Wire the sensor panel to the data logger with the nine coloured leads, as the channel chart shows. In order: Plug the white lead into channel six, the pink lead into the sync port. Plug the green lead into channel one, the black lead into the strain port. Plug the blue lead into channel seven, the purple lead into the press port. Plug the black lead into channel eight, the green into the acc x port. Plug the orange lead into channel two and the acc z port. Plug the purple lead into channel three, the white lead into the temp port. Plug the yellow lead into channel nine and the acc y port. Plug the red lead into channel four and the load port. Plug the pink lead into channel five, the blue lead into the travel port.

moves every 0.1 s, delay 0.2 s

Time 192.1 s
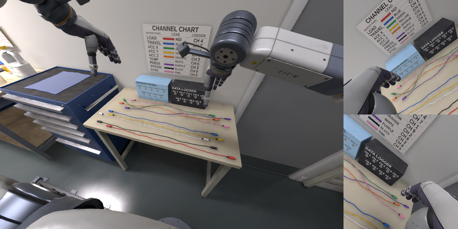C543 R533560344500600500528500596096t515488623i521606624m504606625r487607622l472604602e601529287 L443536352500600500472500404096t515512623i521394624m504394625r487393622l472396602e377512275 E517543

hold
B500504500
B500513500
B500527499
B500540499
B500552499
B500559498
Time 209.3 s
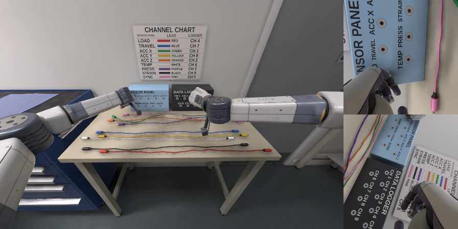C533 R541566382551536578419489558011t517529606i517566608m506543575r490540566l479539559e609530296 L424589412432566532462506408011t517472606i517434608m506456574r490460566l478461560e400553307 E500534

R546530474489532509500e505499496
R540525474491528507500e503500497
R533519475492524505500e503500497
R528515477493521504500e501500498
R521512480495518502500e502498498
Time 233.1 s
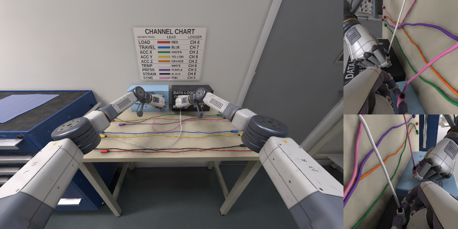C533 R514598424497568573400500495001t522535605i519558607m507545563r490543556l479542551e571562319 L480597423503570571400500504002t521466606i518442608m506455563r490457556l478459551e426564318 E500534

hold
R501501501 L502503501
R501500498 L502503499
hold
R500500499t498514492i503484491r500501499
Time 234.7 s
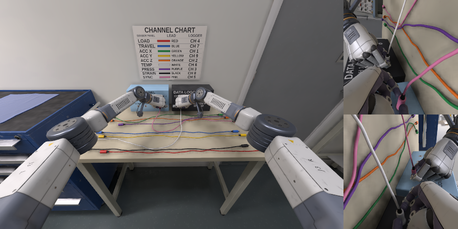C533 R514597421497569572400500497008t520530607i518562609m507544563r490543556l478542551e575560317 L480597421502571570400500503009t520471606i518438609m506456563r490457556l478459551e423563316 E500534

R504480471500511500500i500499500m500500506r500499505l500500502 L494477461500488501500i500501500m500500505l500500502e455465482
R510486472500515500500l500501503 L486485458500484501500t500497500m500500504r500500502l500500502e456465479
R519492479500518500500 L477493461500481500500m500500503e460470477
R525496486500519500500r500500502 L471497465500480499500r500500502e464478477
R528500491499519500500l500500501 L468500467500480499500r500500502l501500502e470486479
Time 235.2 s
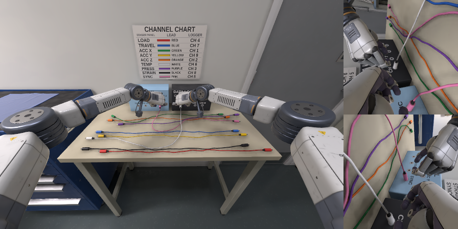C533 R516588411507568573400500509011t518528606i517566608m507544573r490540564l478540556e587545313 L478587407491570570401498489012t518473607i517434608m506456573r490460562l478461557e406549310 E500534

R530501494499520500500l501499502 L466501469500480500500r500500502e472496480
R531501496500520500500 L465501471500479500500r500500502e476500482
R530500497500519500500 L465501472500479500500
R530501498500519500500 L465501471500480501500
R530502498500520500500 L464501470500480501500
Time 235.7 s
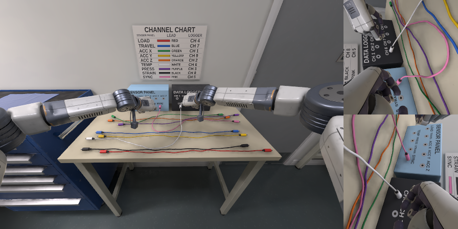C533 R531588406530568567409501541011t518529606i517566608m507544574r490540566l479539559e593532307 L461587390468570564410499456011t518471607i517435608m506456574r490460565l479461559e391544299 E500534

R530502499500520500500 L464502471500480501500
R530502500500519500500 L464502471500479501500
R530503501500519499500 L465503471500479501500e486500485
R531504501500519499500 L465503471500479501500e488498486
R530505502501519499500 L464504471500479501500
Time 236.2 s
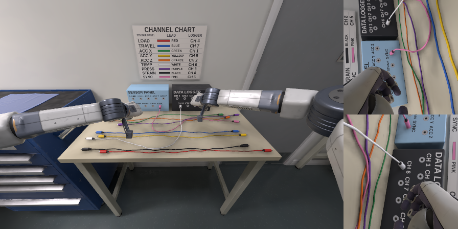C533 R546588405550568554426500568011t518529606i517566608m507544574r490540566l479539560e596534306 L443588375448569551430499429011t518471607i517435608m506456574r490460566l479461560e381546290 E500534

R530505504501519499500 L465504471500480501500
R529506505500519499500 L465506471499480501500
R528506506500519500500e490503506 L465508471499479501500
R528506505500519500500e489502506 L464509471499479501500
R528505504500519499500 L465509471500479501500
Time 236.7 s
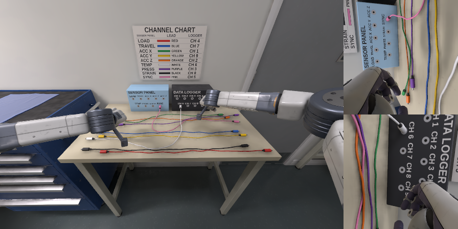C533 R562591406565567535452500588011t518529606i517566608m507544574r490540566l479539560e595536307 L425589360434568531458500409011t518471607i517435608m506456574r490460566l479461560e375547282 E500534

R528505504500519499500 L465509472500480501500
R528507507500519499500 L465510471500479501500e491504486
R524509511500517500500 L468509474499482501500e492502486
R518508513501513500500 L475507480500486501500
R511507511501509500500 L484505487500490501500
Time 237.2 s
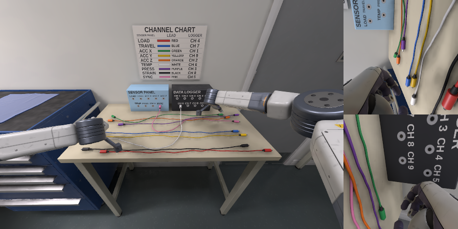C533 R576593407573567512483500599011t518529606i517566608m507544574r490540566l479539560e589538310 L407594344427568507491500400011t518471607i517435608m506456574r490460566l479461560e370549275 E500534

L493502494
hold
L500500500499500500500
hold
hold
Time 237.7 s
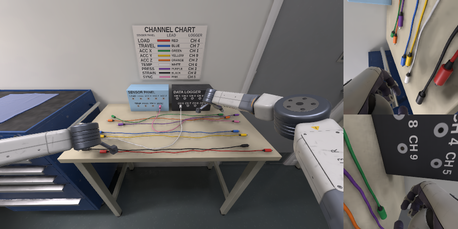C533 R581596411574567503496500600011t518529606i517566608m507544574r490540566l479539560e583543313 L400595338426567496506500400011t518471607i517435608m506456574r490460566l479461560e368550271 E500534

hold
hold
R501499500
R501498499
hold
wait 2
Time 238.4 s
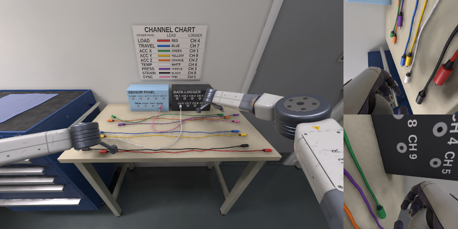C533 R582596411574567503496499600011t518529606i517566608m507544574r490540566l479539560e584542313 L400595338426567495506500400011t518471607i517435608m506456574r490460566l479461560e368550272 E500534

hold
Re502506501
Re506516501
R500501500e508521500
Re506521501
Re504519501
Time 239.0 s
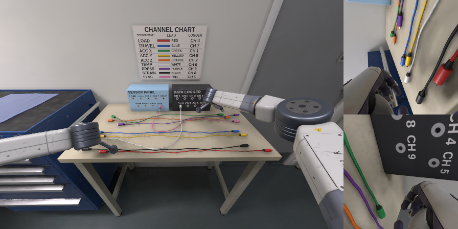C533 R582595411574567503496499600011t518529606i517566608m507544574r490540566l479539560e585544313 L400595338426567495506500400011t518471607i517435608m506456574r490460566l479461560e368550272 E500534

Re505521499
Re503522500 Le500499500
Re501520500 Le500500500
hold
R500500500500500499500
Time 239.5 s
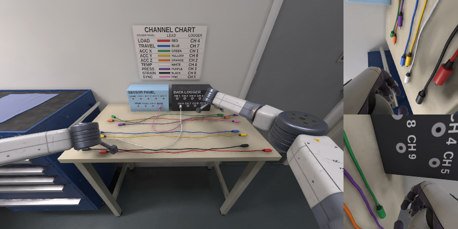C533 R581596411574567503496499600011t518529606i517566608m507544574r490540566l479539560e588555313 L400595338426567495506500400011t518471607i517435608m506456574r490460566l479461560e368550272 E500534

hold
hold
hold
R500511501 L500511500
R500522501 L500522500501501500500
R500527501499500501500 L500526500
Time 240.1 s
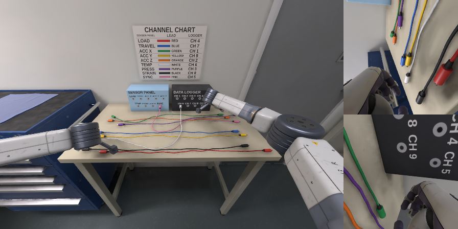C533 R582596411574567503496500600011t518529606i517566608m507544574r490540566l479539560e588558313 L400596338426567495506500400011t518471607i517435608m506456574r490460566l479461560e368550272 E500534

R500521501 L500521500
R500515500 L500515500
R500512499 L500511499
L500506500
R500504500
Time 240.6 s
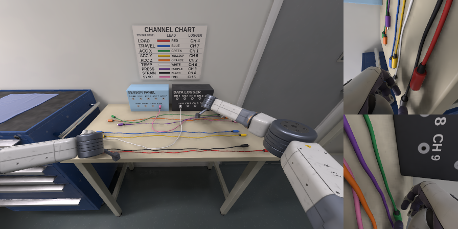C533 R582605411574567502496500600011t518529606i517566608m507544574r490540566l479539560e587563313 L400605338426567497505500400011t518471607i517435608m506456574r490460566l479461560e368554272 E500534

Lt500501500
Rt502499501
hold
hold
hold
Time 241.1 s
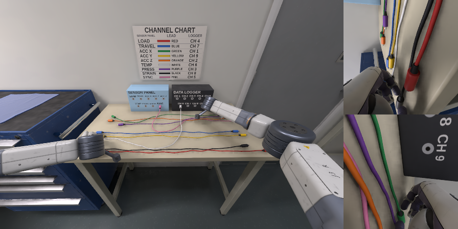C533 R581606411574567503496500600011t516529606i517566608m507544574r490540566l479539560e586563314 L400607338426567497505501400011t517471606i517435608m506456574r490460566l479461560e368555273 E500534

R502503500t502504501i501495500
R503503500
Ri501495500 Lt501500501
Ri500495500
Rt501502501i500495500 Li500499500
Rt501498501i500495500 Lt501501501
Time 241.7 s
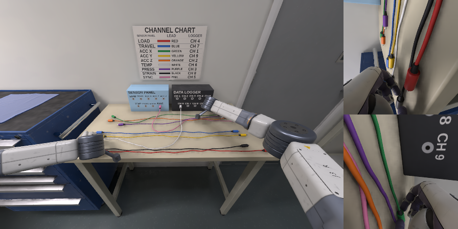C533 R582606411574567503496500600006t516532606i518561608m507544574r490540566l479539560e587563313 L400607338426567497505501400011t517472606i517435608m506456574r490460566l479461560e368554273 E500534

Rt501500500i500498499 Li500499500
Rt502503499i501496498m500500499r500500499l500500499 Li500501500
Rt502506498i501494496m500500497r500500497l500500497 Li500501500
R501501500t502506498i501493496 Lt502501501
R501497500m500500497r500500497
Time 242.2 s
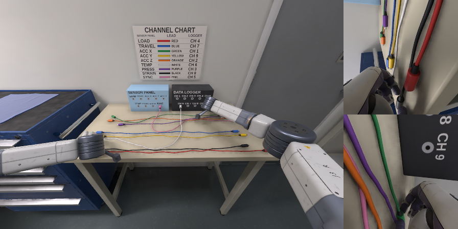C533 R582606411574567503496500600003t516532606i518558608m507544574r490540566l479539559e587563313 L400607338426567497505501400011t517472606i517434608m506456574r490460566l479461560e368554273 E500534

R500492496m500500497r500500497l501501498
R500486483t501506497m500500497l501501498
R501483469t501506497m500500497r500500497l501501498
R502488458m500500497r500500497l500500498
R502497455e535497480
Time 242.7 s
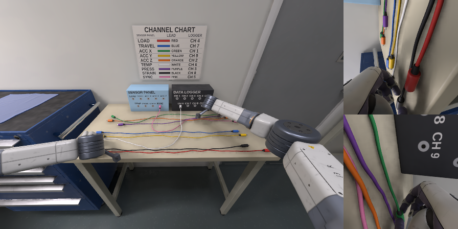C533 R582604408574567503496500600002t517533606i518558608m507544569r490540561l479540555e590562312 L400606338426567497505500400012t517472607i517435608m506456574r490460566l479461560e368554272 E500534

R501508459m500500497r500501497l500500498e529499482 L500502500t502500500
R501516467 Le501499501
R500517480
R499512492m500501498r499501499l500501499
R499508499 Lt502500501
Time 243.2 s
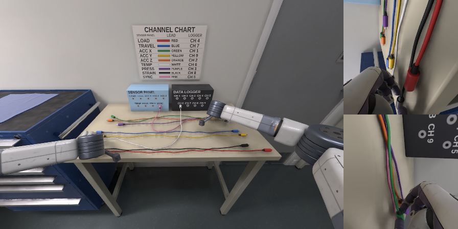C533 R583603389574567503496500600002t518533606i518558608m507544565r491541557l479540553e605560304 L400606338426567497505501400011t517472606i517435608m506456574r490460566l479461560e368554273 E500534

hold
Rr500502499l500501499
hold
Lt502501501
Rt501503498i501496498
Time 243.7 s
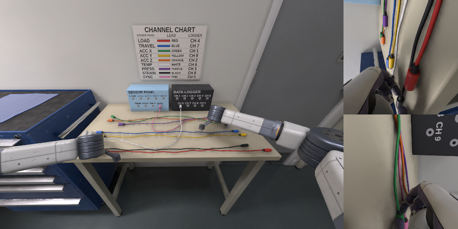C533 R582606387574567503496500600003t517533606i518558608m507545563r490542556l478542552e606562303 L400606338426567497505500400011t517471606i517435608m506456574r490460566l479461560e368554273 E500534

R500501501t501500500i500499500r500499500l500499501
Rt500498500i500502500
Rt500495501i499504500
Rt500493501i499508499m500499503r500499502l500500501
Rm500499507r500499504l501498503 Lt503501501
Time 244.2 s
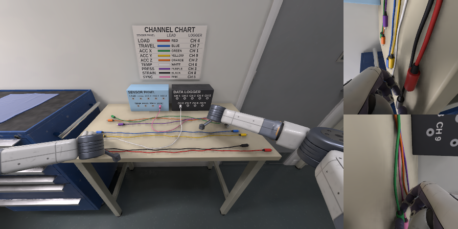C533 R582606387574567503496500600005t517532606i518559608m507545563r490542556l478541552e606562303 L400606338426567497505500400011t517471606i517435608m506456574r490460566l479461560e368553273 E500534

Rt500499500m500498507l501498504
Rt500501499i500501500m500499507r500499506l500499502
Rm499500505l500500502
Rr500500504l500500502
R499501500500501500500m500501502r500500502
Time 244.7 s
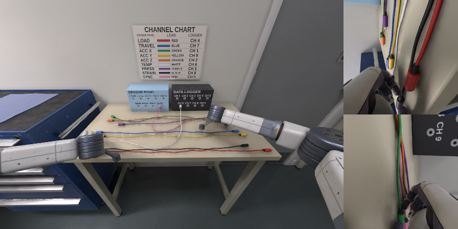C533 R582606387574567503496500600012t517528607i517566608m507543571r490540562l478540555e606562303 L400606338426567497505500400011t517472606i517435608m506456574r490460566l479461560e368553273 E500534

R498502499500503500500r500500502
R498502499500503500500r500500502l501500502
Ri500499500
hold
Rl500500501
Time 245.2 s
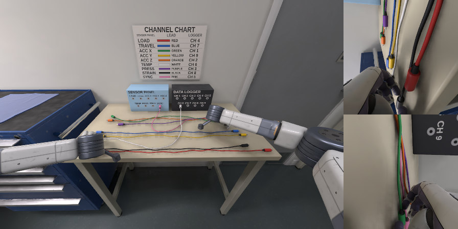C533 R582606387574567501499500600012t517528606i517566608m507544574r490540565l478539557e605562304 L400606338426567497505500400011t517472606i517435608m506456574r490460566l479461560e368553273 E500534

Rt500500501
Rt501505501i501495500 Lt502495501i501505500
Lt501495500
R501501500t501504500i501495500 Lt500495500i500505500
Ri500495500 Li500505500
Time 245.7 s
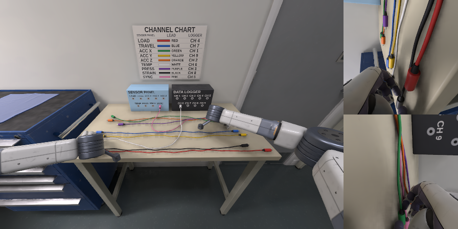C533 R582606387574567501499500600009t517530607i518564608m507544574r490540566l479539559e605562304 L400606338426567497505500400009t517470607i518437608m506456574r490460566l479461560e368554273 E500534

Rt500501500i500495500 Li500505500
Rt500499500i500497500 Lt501501500i501505500
Rt501502498i501496498r500500499 L499502500t501500498i501502498m500500499
Rt501507496i501493496m500500497r500500497l500500498 Lt501496497i501505497m500500497r500500497l500500498
Rt501510496i502490495 Lt501492496i501507495l501500497
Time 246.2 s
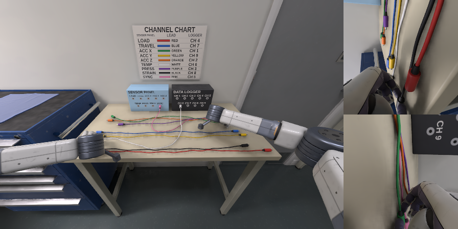C533 R582606387574568501499500600004t517532607i518559608m507544574r490540566l479539559e605562304 L400606338426567497505501400004t517468607i518441608m506456574r490460566l479461560e368553273 E500534

Rt501509496m500500497r500500497l501500497 L500500500m500500497r500500497
R501499500m500500497r500500497 L500499500t501492497i502509496m500500497r500500497l501499497
R500495501t501509496m500500497l501501498 L500494501m500500497
R499488501m500500497r500500497l500500498 L501487501500501500500t500495498i501507497m500500497r500500497l500500498
R495475502500495499500t501507497i501493497m500500497r500500497l500500498 L506475506500506500500t500497499i500504498m500500497r500500497l500500498
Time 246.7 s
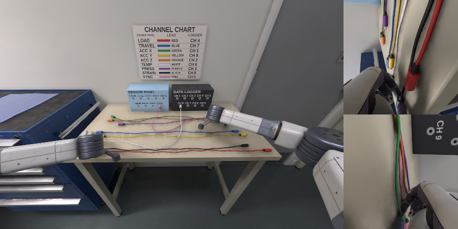C533 R582606386574568500499500600003t518533606i519558608m507544570r490540562l479539556e605562304 L400606338426567496505500400002t518466606i519441608m507456570r490460562l479461556e368553273 E500534

R492465502500489500500t500504498i500495498m500500497l500500498 L511466511500511500500m500500497l500500498
R489461503500484500500i501495498m500500497r500501497l500501498 L517464518500516500500m500500497r500499498l500499498
R487463505500482500500l500501498 L521469523500519500500
R484467506500480500500m500501498 L525478527500520500500i501505498m500499498r500499499l500499499
R480469507500480500500r499501499l500501499 L528484529500520500500t500496497i501506497r500499499l500499499e505491509
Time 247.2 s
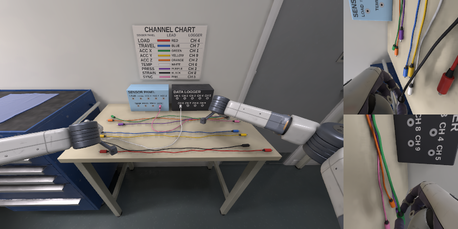C533 R579592388573567512484500599003t517533607i518558608m507544565r491541558l479540553e607557302 L405593344426567508489500401003t518467606i518442608m507456565r490459558l479460553e368550271 E500534

R476472507500480500500t501505497 L530490529500520500500t500495497e508490512
R471477507500480500500t501504498r499501499 L531493530500520499500t500494497i501507496m500500499r499499499l500499499
R468484508500480501500t501505497r500501499e498492501 L531497530500520499500t501493496i502508495r499499499
R465489508500480501500t501506497i501494497 L532498530501521499500t501492496i502509495
R464494508500480500500t500507496i501493496m500500499 L532500529501521500500r500499499
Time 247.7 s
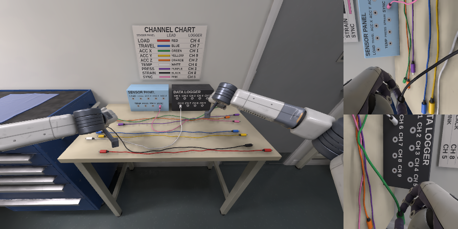C533 R567578392565567536452500588003t518533607i519558608m507545563r490542557l478541552e609552300 L419586359433567532456500410003t518466606i518442608m507455563r490458557l478459552e371546276 E500534

R462497507500480500500t500508496i501492496l500500499 L532501529500521500500t500492496
R462499507500480500500t501509495i502491495 L533501530500520500500
R463500507500480501500t501510495r500501500 L532501530500520499500
R463500506500480501500 L532501529500520499500
R463500506500480500500e491499506 L532500529501521499500
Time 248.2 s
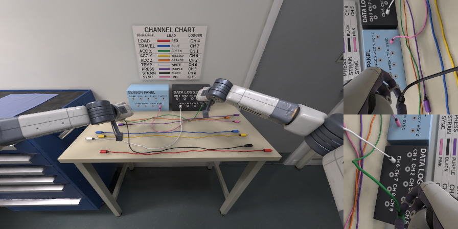C533 R548576397550567555425501567003t518533607i519558608m507545563r490542556l478542551e606551303 L436586374448567553429499430003t518466606i519442608m507455563r490457556l478458551e376546284 E500534

R462500507501480500500e489498507 L532500529501521499500
R462500507501480500500 L532501530500521500500
R463501507500480501500 L531502530500520500500
R463501508500480501500 L532502530500520500500
R464503510500480500500 L530504531500520499500
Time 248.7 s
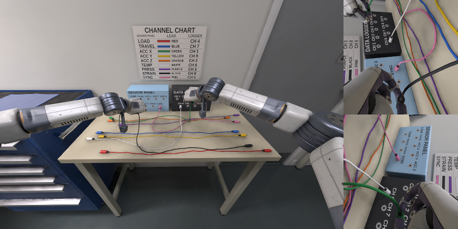C533 R529576400529567569407501538003t517534606i520558608m507545563r490543556l478542551e600551307 L453587389469567567409500459003t518466606i519442608m507455563r490457556l478458551e384545292 E500534

R464504511500480500500 L527507532500520500500
R470507517500480500500 L520514533501520500500
R476513522500482500500 L514521533501518500500
R487515526500488500500 L507524530500512499500
R494514525 L503520525
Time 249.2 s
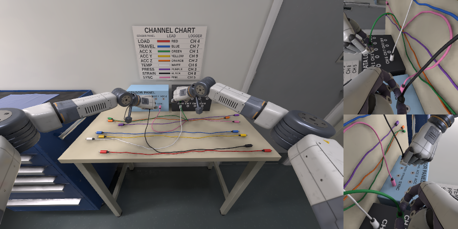C533 R511579407504567574400501505003t517534606i520558608m507545563r490543556l478542551e589554312 L466590405493567574400500491003t518466606i519442608m507455563r490457556l478458551e396547303 E500534

R500509519 L501512517
R500505512t503509496i500490495 L500505511t501494497i501508495
Rt502506497i499493496 Lt500497498i500505497
R500500502t502504498i499495497 Lt500498499
Ri500496498 L500500500
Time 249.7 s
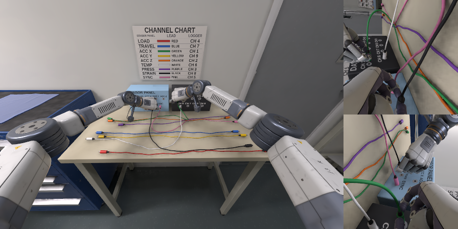C533 R508584416499568574400500498003t518533607i520558608m507545563r490543556l478542551e578559316 L468598415499568574400501498003t518466606i518442608m507455563r490457556l478458551e406560310 E500534

Rm500500501l500500501
hold
hold
hold
hold
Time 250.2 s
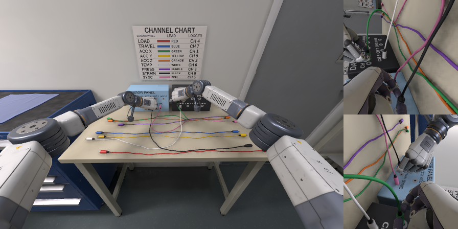C533 R508584416499567574400500498003t519533607i518558608m507545563r490543556l478542551e577560316 L467598415499567574400500498003t518467606i518442608m507455563r490457556l478458551e406560310 E500534

hold
hold
hold
R499499501500495500500 L499499502
R497498502500491501500t500507497i501494497r500499501l501500500 L499498504500499500500t500495497i501507496m500500501r500500501
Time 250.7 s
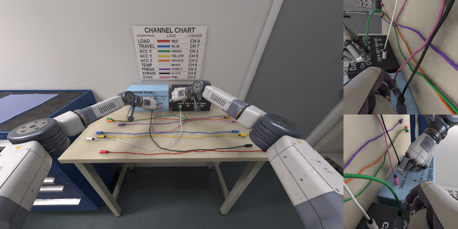C533 R508584416499567574400501498003t519533607i518558608m507545563r490543556l478542551e577560316 L467598415499567574400500498003t518467606i518442608m507455563r490457556l478458551e406560310 E500534

R498499504500492501500t500509496i501492496 L499498506t500493496i502509495
R500500506500497500500t500509495r499500500 L499499506
R501500506t501510495i502491495 L500500506t500492497i502510495m500500499r500500499
R501499505t501511495i502490495m500500499r500501499 L499501506
R500500504t500513494i502488494 L499501506
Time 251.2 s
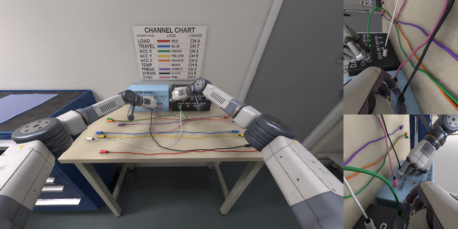C533 R507583418492568573401500489003t519533607i518558608m507545563r490543557l478542551e574561317 L467597417498567574400500497003t518466606i519442608m507455564r490457557l478458551e408560310 E500534

R500501505t500515492i502487493 L498502507t501489495i502511494
Rt500517490i503485491 L498502507t501487494i503513493
Rt501519489i504484490 L497503507t501486492i503515491
R499502504t501520488i501482488 L497503507t501484491i504516490
L497503508t501482490i504518489
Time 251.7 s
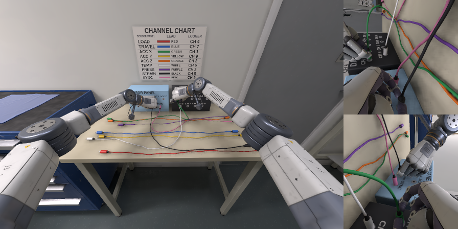C533 R508583419492567574401500489003t519533607i521557608m507545563r490543556l478541551e572560318 L467597419499567574400500498003t518467606i518442608m507455563r490457556l478458551e410561312 E500534

R500502505i504482488 L497503508t501481489i504518488
R501502505 L496503508
R501502506 L496504508
L497504509
R501503506 L497504509
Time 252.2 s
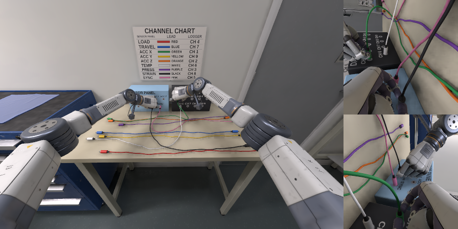C533 R507583420492567574401500489003t519533607i519557608m507545563r490543556l478541551e571561319 L467597420499567574400501498003t519467606i519442607m507455563r490457556l478458551e411561313 E500534

R501503507 L497504509500499500500
L497503507
L497503508
hold
L496504509
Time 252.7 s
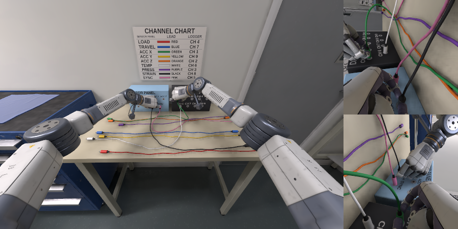C533 R507583420492567574401500489003t520533607i519557608m507545563r490543556l478541551e570560319 L467597421498567574400501498003t519467606i519442607m507455563r490457556l478458551e412562313 E500534

hold
L496504510
hold
L495504511
hold
L495505511
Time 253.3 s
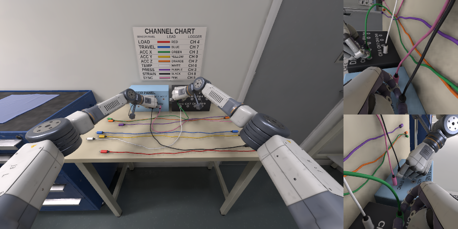C533 R508583420492567574401500489003t520533607i519557608m507545563r490543556l478541551e570560319 L467597422499567574400501498003t520467606i519442607m507455563r490457556l478458551e413562314 E500534

L495505511
hold
L497504507
L498503502
Rt500521487 Le497495500
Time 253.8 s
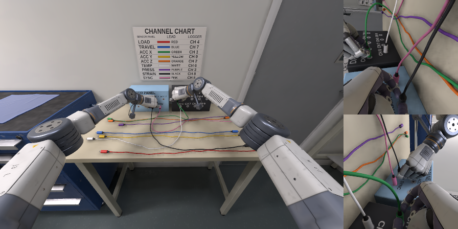C533 R507583420492567574401500489003t520533607i519557608m507545563r490543556l478541551e570560319 L467597423499567574400501498003t520467606i519442607m507455563r490457556l478458551e414562314 E500534

L499503502
hold
R501502505
hold
L499503502
L499502501
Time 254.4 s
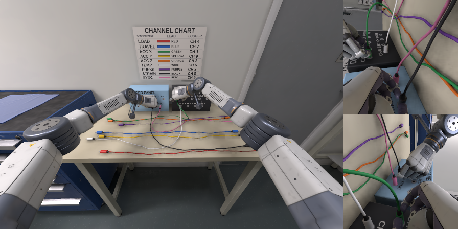C533 R507583420492567574401500489003t520533607i519557608m507545563r490543556l478541551e571560318 L467597422498567574400501497002t519466606i519442607m507455563r490457556l478458551e413560313 E500534

L499502500
Rt498521487
hold
hold
Lt501490495i502510495
R501502506 L500502502t500501500i500501500
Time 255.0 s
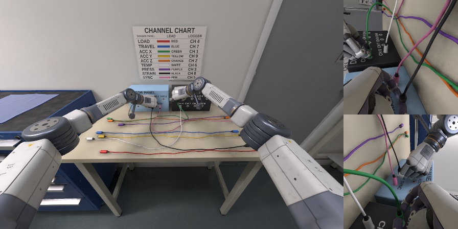C533 R507583420492567573401500489003t520533607i519557608m507545563r490543556l478541551e571560318 L467596421498567574400501497002t519466607i518442608m507455563r490457556l478458551e412560313 E500534

Lt500502500i500498500
R501502507 L500502502t500505500i499496499
R501503508 Lt500505501i499495500
Lt500503500i499495500m500500501r500500501
R501502507 Lt499501500m500501505r500502503l500501501
